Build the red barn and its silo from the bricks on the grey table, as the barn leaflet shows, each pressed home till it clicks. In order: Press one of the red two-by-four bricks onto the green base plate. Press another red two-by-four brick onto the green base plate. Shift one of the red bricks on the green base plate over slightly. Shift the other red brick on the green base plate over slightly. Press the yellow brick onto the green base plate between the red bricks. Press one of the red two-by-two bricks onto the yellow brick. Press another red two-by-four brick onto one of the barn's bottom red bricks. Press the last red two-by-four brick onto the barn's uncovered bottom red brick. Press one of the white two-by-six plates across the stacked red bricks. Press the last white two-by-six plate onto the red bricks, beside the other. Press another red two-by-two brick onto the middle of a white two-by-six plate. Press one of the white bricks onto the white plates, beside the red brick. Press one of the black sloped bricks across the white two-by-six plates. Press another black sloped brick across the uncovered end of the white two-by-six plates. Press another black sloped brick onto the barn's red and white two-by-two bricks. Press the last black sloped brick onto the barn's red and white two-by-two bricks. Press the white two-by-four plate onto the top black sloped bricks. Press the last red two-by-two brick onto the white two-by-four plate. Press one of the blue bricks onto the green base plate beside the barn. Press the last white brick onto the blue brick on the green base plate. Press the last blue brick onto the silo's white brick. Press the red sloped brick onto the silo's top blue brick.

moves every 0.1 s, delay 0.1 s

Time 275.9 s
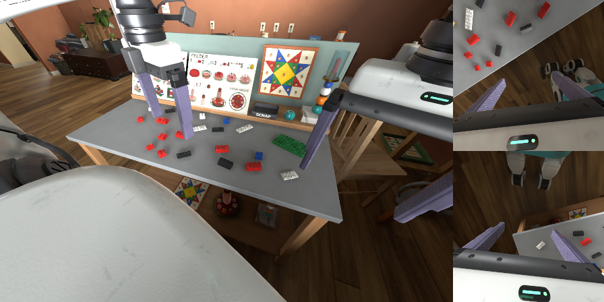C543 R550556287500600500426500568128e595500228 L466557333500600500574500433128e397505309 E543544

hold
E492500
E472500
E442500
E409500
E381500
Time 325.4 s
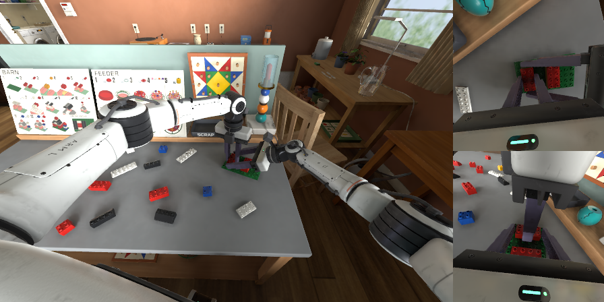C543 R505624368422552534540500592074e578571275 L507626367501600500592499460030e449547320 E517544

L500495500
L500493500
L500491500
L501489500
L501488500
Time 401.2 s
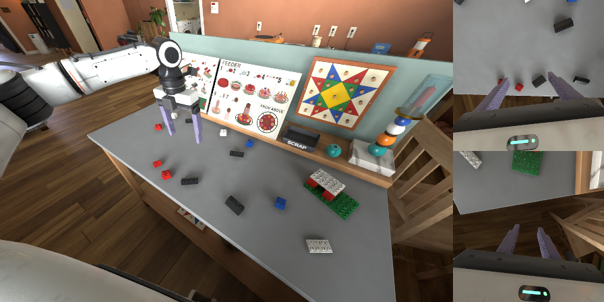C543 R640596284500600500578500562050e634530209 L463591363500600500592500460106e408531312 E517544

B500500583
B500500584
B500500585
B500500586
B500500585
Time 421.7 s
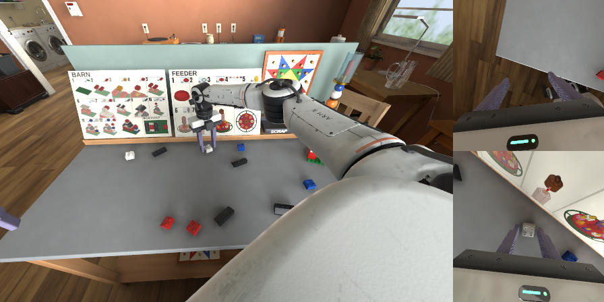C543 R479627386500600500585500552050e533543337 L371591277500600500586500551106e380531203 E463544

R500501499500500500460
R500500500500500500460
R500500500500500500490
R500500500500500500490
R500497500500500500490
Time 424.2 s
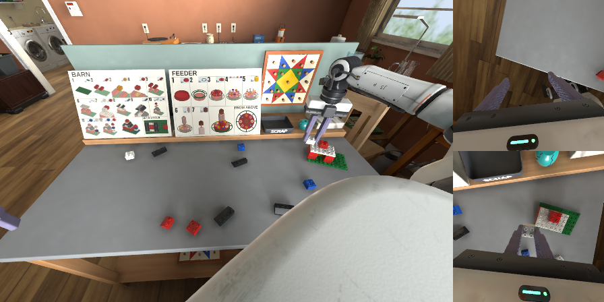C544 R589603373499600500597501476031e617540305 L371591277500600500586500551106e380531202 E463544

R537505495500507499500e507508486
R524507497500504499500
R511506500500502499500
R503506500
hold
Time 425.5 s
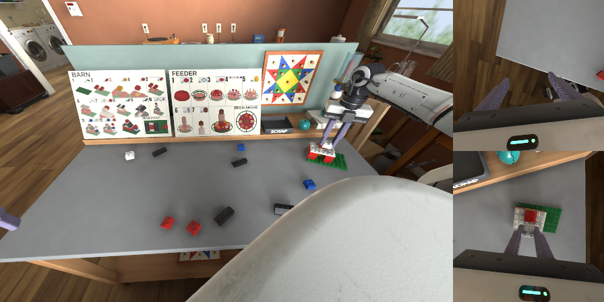C543 R604607372500600500594500467031e620543298 L371591277500600500586500551106e380531203 E463544

R500508499
R500511500
R501511501
R501509501
R500506501
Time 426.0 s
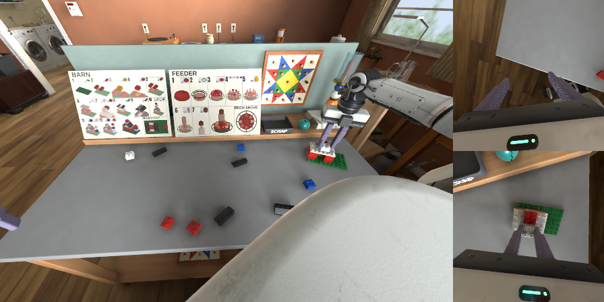C544 R604612372500600500594500467031e620543298 L371591277500600500586500551106e380531202 E463544

R500504501
R500503500
R500504500
R500506500
R500508500
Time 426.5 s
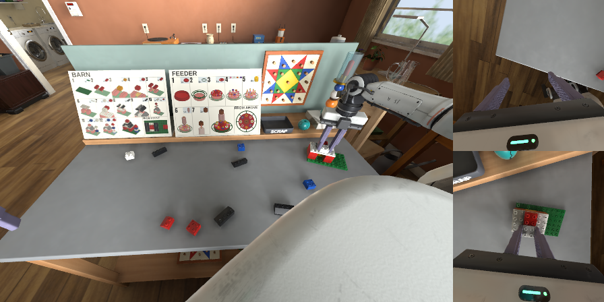C543 R604614372500600500594500467031e620543299 L371591277500600500586500551106e380531203 E463544

R500512500
R500513500
R501513500
hold
hold
R500507500
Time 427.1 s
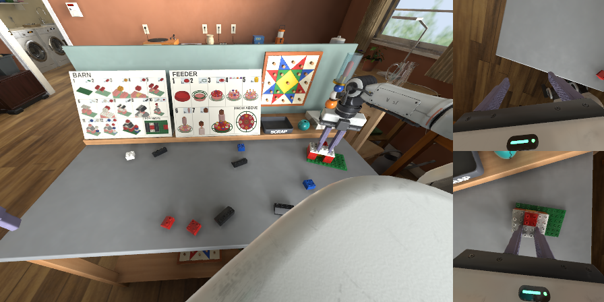C543 R604615373500600500594500467031e620543300 L371591277500600500586500551106e380531203 E463544

R500501500499500500511
R500500500
R500500500500500500500
hold
R500497500
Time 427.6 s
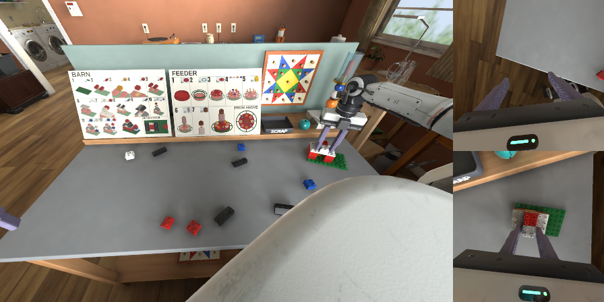C544 R604614372500600500594500467042e620543299 L371591277500600500586500551106e380531203 E463544

R498484500
R491473499500498500500
R463479498500491500500
R435492497500484500540
R426501496499482500500
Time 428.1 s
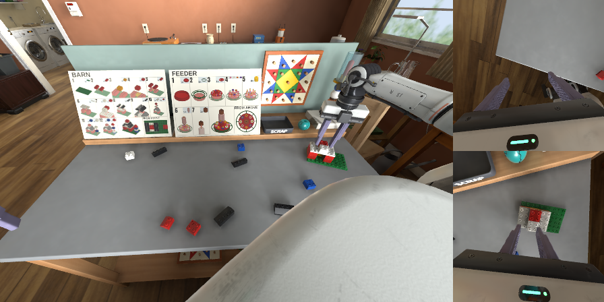C543 R597606372500600500596500472042e620542300 L371591277500600500586500551106e380531203 E463544

R431505496499483500500
R435507496500484500500
R435507496500484501500
R435508496500484501500
R436509496500484501500e468489531 Le501500500
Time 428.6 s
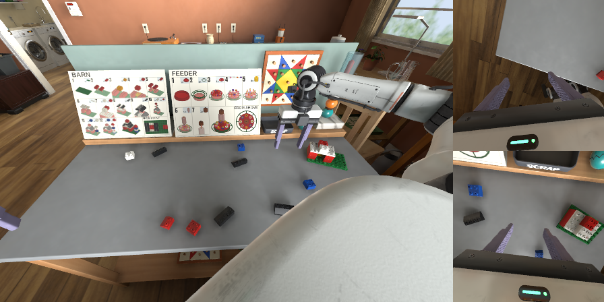C543 R559609369501600500600499504082e610538314 L371591277500600500586500551106e380531203 E463544

R436511497500484501500
R438510498500484501500
R442514496499485501500
R448515497500488501500
R462515498500491501500
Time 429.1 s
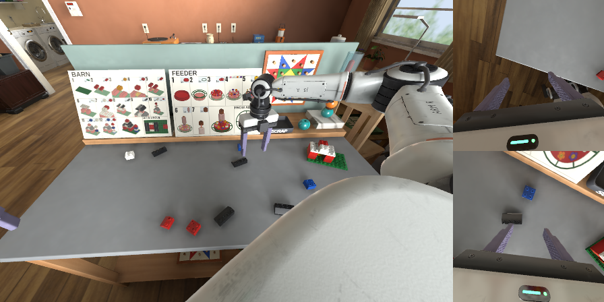C544 R525614367501600499594500534082e589533330 L371590277500600500586500551106e380530203 E463544

R477513498500494501500
R490507499
hold
R500500501
hold
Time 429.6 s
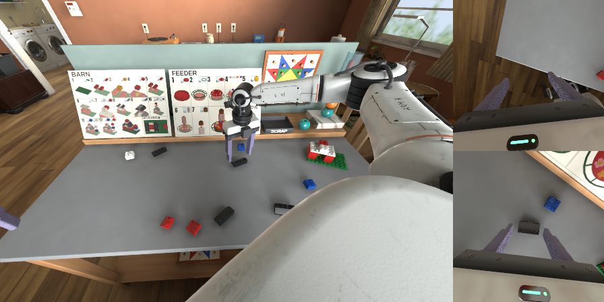C543 R514620366500600499591500542082e579534335 L371590277500600500586500551106e380530203 E463544

R501501500
R502506499500499500500
R503513498
R502516498
R501515499
R500511500
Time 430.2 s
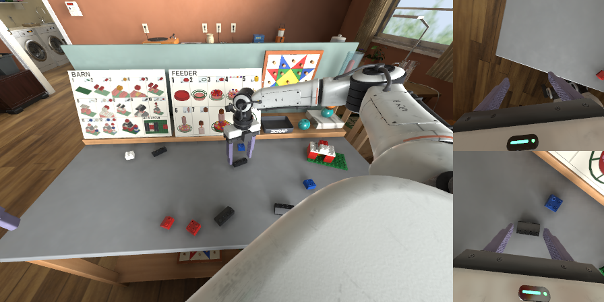C544 R515624366500600499590500543082e579535335 L371590277500600500586500551106e380530203 E463544

R500507500501500500460
R500503500501500500460
R500501500500500500460
R500500500500500500460
R500500500500500500490
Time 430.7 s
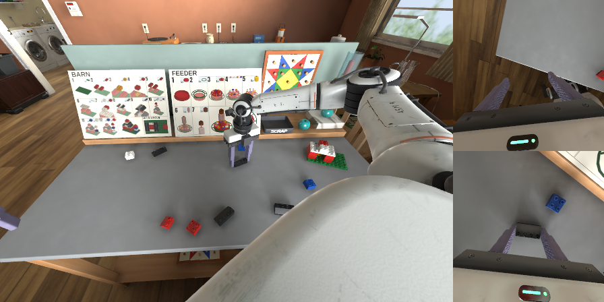C543 R515628366500600500590500543063e579537335 L371590277500600500586500551106e380530203 E463544

R500500500500500500490
R500497500500500500490
R501481500
R507465501500498500500
R529465504500492500500e526490488
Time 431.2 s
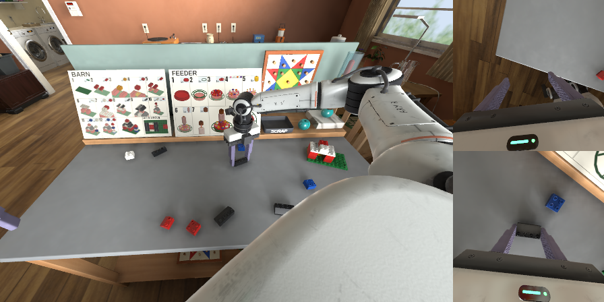C544 R515624366500600500590500543063e580536334 L371590277500600500586500551106e380530202 E463544

R552474508499486500500e539494480
R562482509499483500500
R562485509500483499500
R561487509500484499500
R561488509500484499500
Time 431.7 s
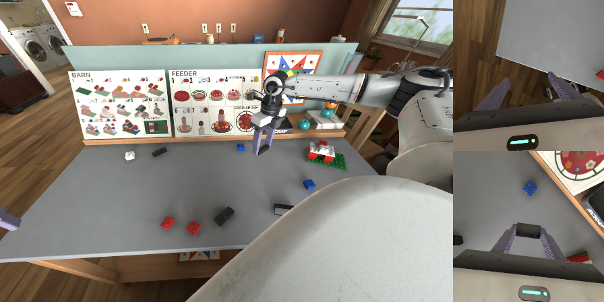C544 R540611370499600500577500564063e599535323 L371591277500600500586500551106e380531202 E463544

R561490509500483499500
R562491509500483499500
R562492510500483499500
R561494510500483499500
R556496509500484499500
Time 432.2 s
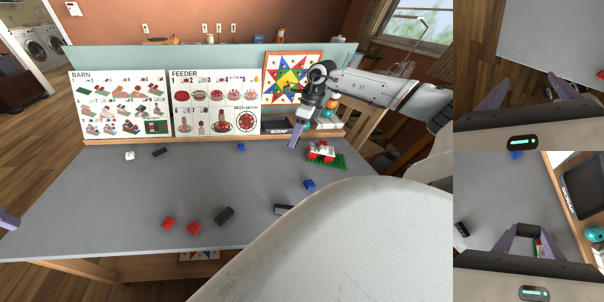C543 R574605375499600500554501584063e613539310 L371591277500600500586500551106e380531202 E463544

R550499507500486499500
R537504505500490499500e503505494
R523507504501494499500
R510507502501497499500
R503506501
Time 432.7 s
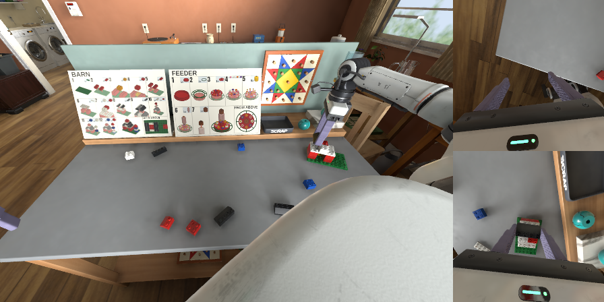C544 R597605378500600500534500594063e616540306 L371590277500600500586500551106e380530202 E463544

R500504500
R499502500
hold
hold
R499502501
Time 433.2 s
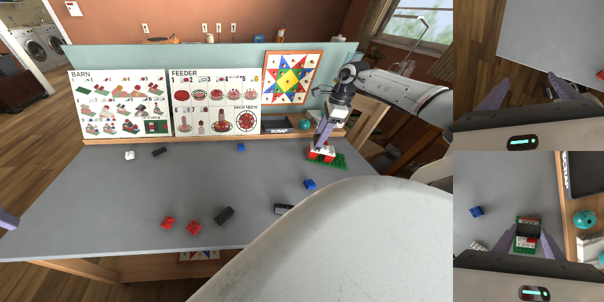C543 R597607378500600500534500594063e616540305 L371590277500600500586500551106e380530203 E463544

R499504501
R499508500
R500511500
R500511500500499500500
R501509500
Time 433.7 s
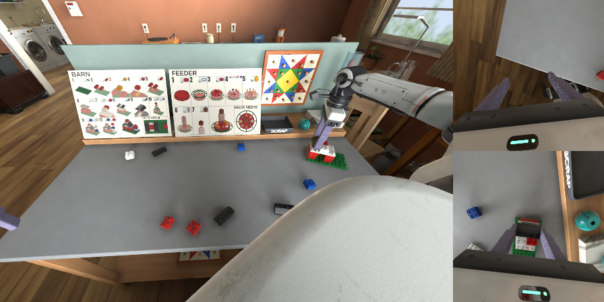C543 R597611379500600500534500594063e616540306 L371590277500600500586500551106e380530203 E463544

R501506500
R501504499
R500504499
R500504500
R500506500
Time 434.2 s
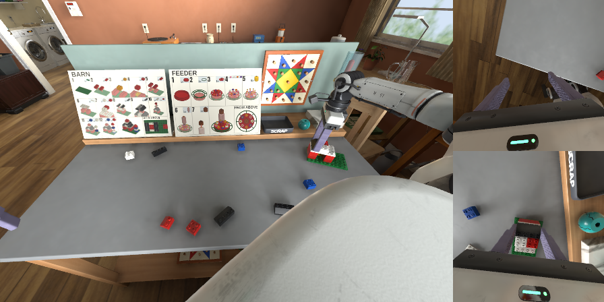C543 R598614378500600500533500594063e616540306 L371590277500600500586500551106e380530203 E463544

R500510500
R500515500
R501519500
hold
R501516500
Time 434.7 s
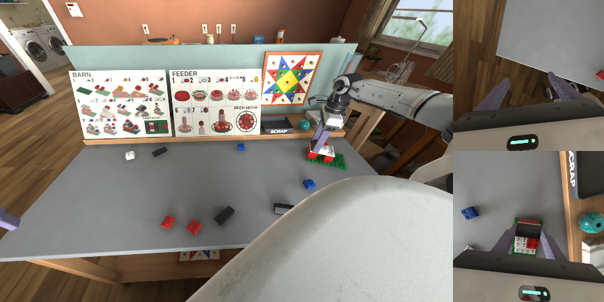C543 R598615379500600501533499594063e616540307 L371591277500600500586500551106e380531204 E463544

hold
hold
R500508500
R500501500499500500511
R500500500
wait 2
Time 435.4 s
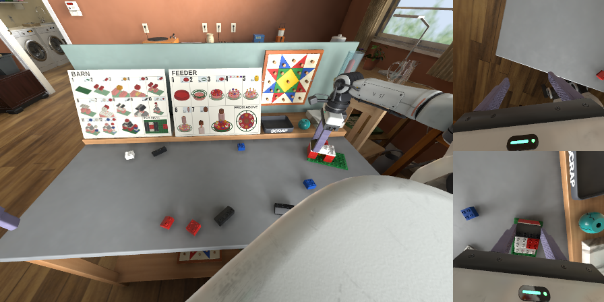C544 R597615378500600501533499594063e616540306 L371590277500600500586500551106e380530202 E463544

hold
hold
R500497500
R499484500
R493473500500503500500
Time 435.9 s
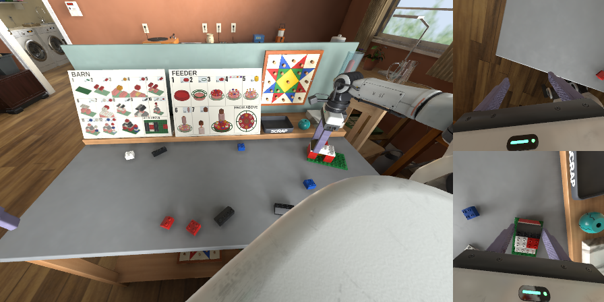C544 R598614378500600500533500594074e616540306 L371590277500600500586500551106e380530202 E463544

R470483500500514500500
R447501501500525500508
R439513501500529500500
R442516500500528501500
R449516499500524501500e482494520
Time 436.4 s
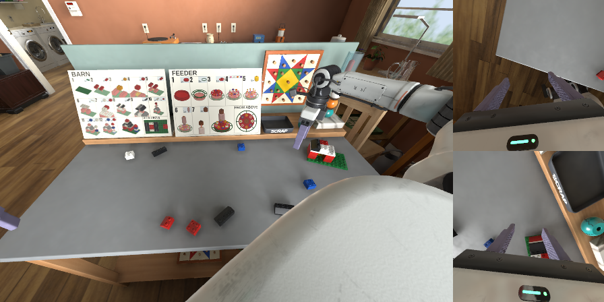C544 R576611378501600500564499577079e612538311 L371590277500600500586500551106e380530202 E463544

R457515500500520501500e482493519 Le501498500
R468512500500516501500
R479508501500511501500
R489505499500505500500
hold
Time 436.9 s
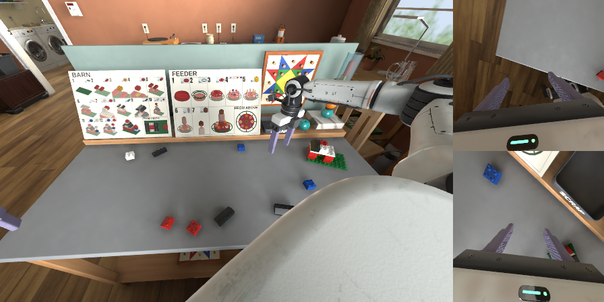C543 R557618378500600500584500554082e603537320 L371591277500600500586500551106e380531202 E463544

hold
hold
B500500503
B500500513
B500500526
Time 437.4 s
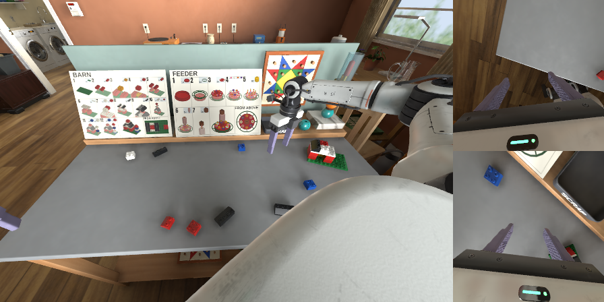C544 R557618378500600500584500554082e603537320 L371591277500600500586500551106e380531203 E463544

R499500501 L499500499 B500500539
B500500551
R499500500 L499500499 B500500560
B500500567
R499500500 L500500499 B500500572
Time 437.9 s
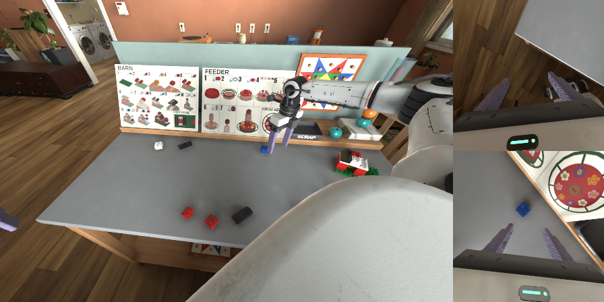C544 R557618378500600500584500554082e605537318 L370591276500600500586500551106e380531206 E463544

R499500500 B500500575
B500500574
B500500571
B500500565
B500500557
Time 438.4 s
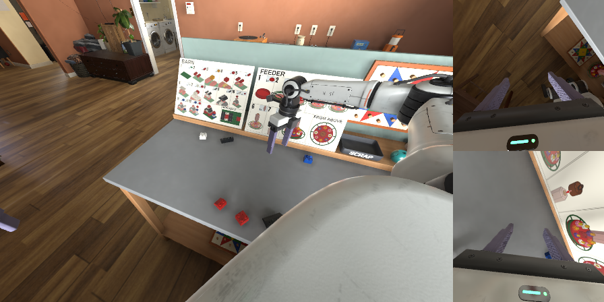C543 R557618378501600500584500554082e605537319 L370591276500600500586500551106e380531205 E463544

B500500547
R501500500 B500500536
L501500501 B500500523
R502500500
R502500500 L501500502
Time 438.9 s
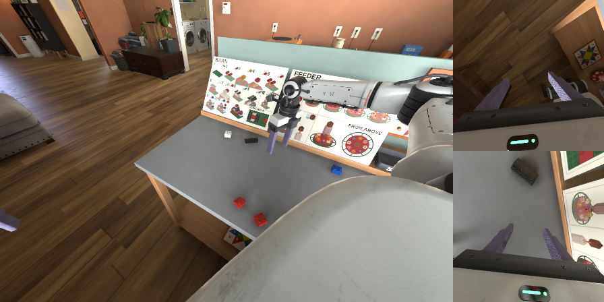C543 R557618378501600500584500554082e603537321 L371591276500600500586500551106e380531202 E463544

hold
hold
hold
R486499514500507500500
R472497529500514500500
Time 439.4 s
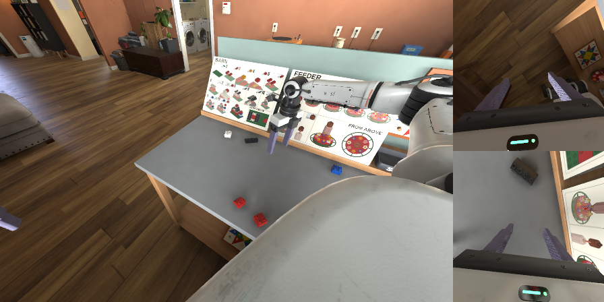C543 R557618379500600500585500553082e603537321 L371591277500600500586500551106e380531203 E463544

R462497539500518500500
R460499541500519500500
R462501539501518500500
R467503534501516500500
R477506525501512500500
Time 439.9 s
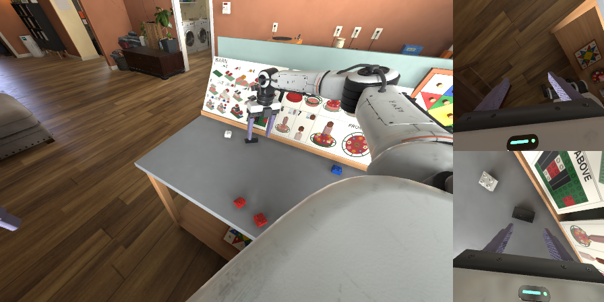C544 R537618399500600499597500522082e578536335 L371591277500600500586500551106e380531202 E463544

R486509516501508499500
R494506508
R498502503
hold
hold
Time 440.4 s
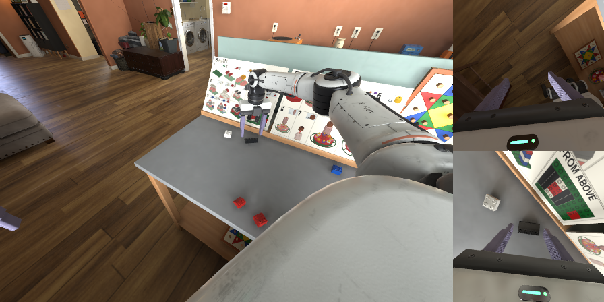C543 R531620405501600500599499513082e563539339 L371591277500600500586500551106e380531203 E463544

hold
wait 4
R501503498500501500500
R502507496
R502514497500501500500
R501519499
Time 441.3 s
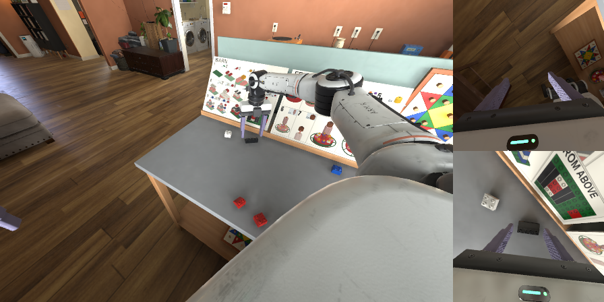C543 R532622404501600500599499512082e565539339 L371591277500600500586500551106e380531203 E463544

R499516500
R499509500500500501460
R500503500500500501460
R501501500500500500460
hold
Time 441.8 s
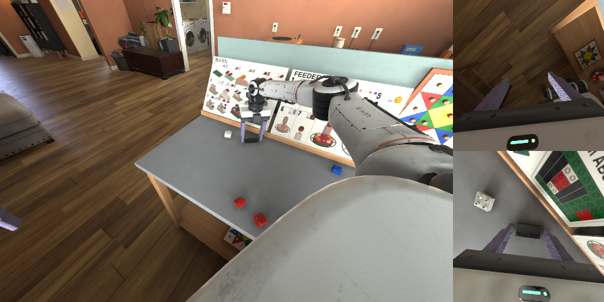C543 R532628404500600500599500511082e564542339 L371591277500600500586500551106e380531203 E463544

hold
R500500500500500500460
R500497500500500500490
R500482498500501500490
R500466495500505500490e513480499
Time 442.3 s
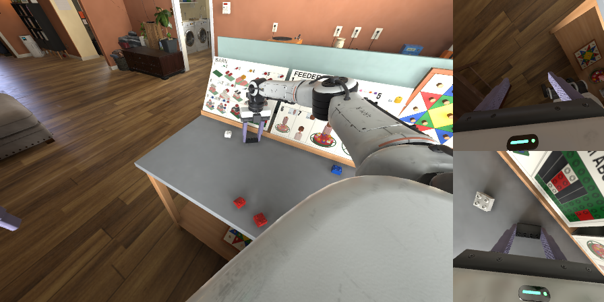C544 R532628404500600500599500511063e564542339 L371591277500600500586500551106e380531202 E463544

R500463482500518500500e525475494
R500469469500530500500
R500477466499533500500
R500480471499529500500
R500486479499521500500
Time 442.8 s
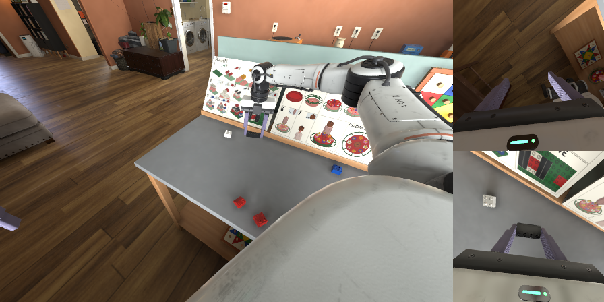C543 R532611393500600501597500474063e578532335 L371591277500600500586500551106e380530203 E463544

R500491485499514500500
R500496493499507500500
R500499498
hold
R500500500500500500500
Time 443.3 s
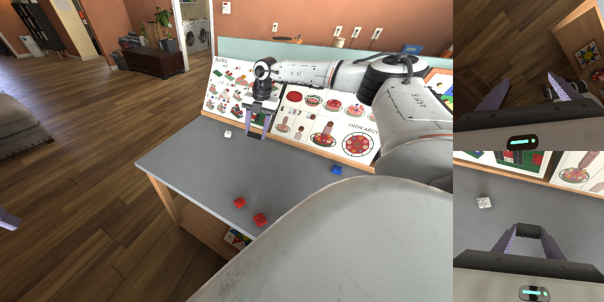C543 R532607386500600500588499453063e583530333 L371591277500600500586500551106e380530203 E463544

B500500499
B500500495
B500500488
B500500478
R501501500 L501500501 B500500469
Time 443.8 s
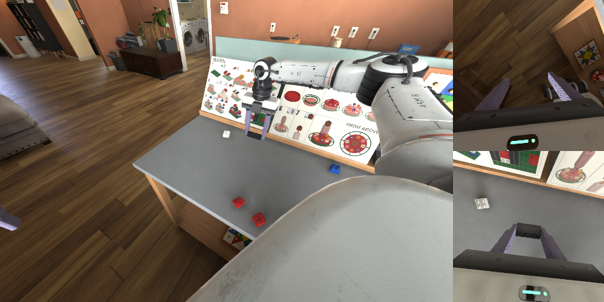C543 R532607386501600500588499453063e583530333 L371591277500600500586500551106e380530203 E463544

B500500461
R501500500 B500500453
R501500500 L500500501 B500500446
R501500500 B500500439
R501500500500501500500 B500500434
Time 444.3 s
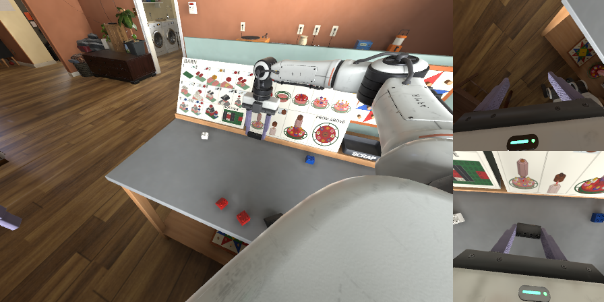C543 R532607386500600500588500453063e584530333 L371591277500600500586500551106e380531203 E463544

B500500429
B500500425
B500500421
L501499501 B500500419
B500500419
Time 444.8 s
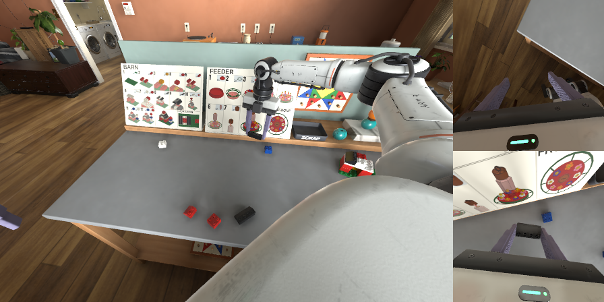C544 R532607386500600500588500452063e584530332 L371591277500600500586500551106e380531203 E463544

B500500419
B500500420
B500500423
B500500426
B500500430
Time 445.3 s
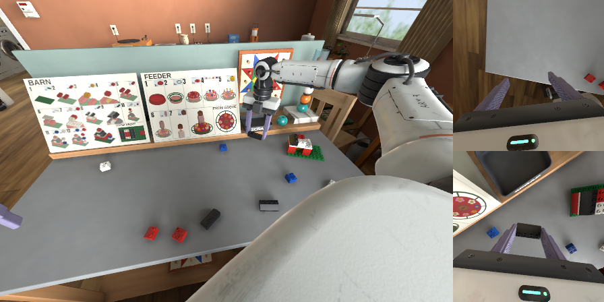C544 R532607386500600500588500452063e584530332 L371591277500600500586500551106e380530203 E463544

B500500435
L499500499 B500500441
B500500447
B500500454
R499500500 B500500463
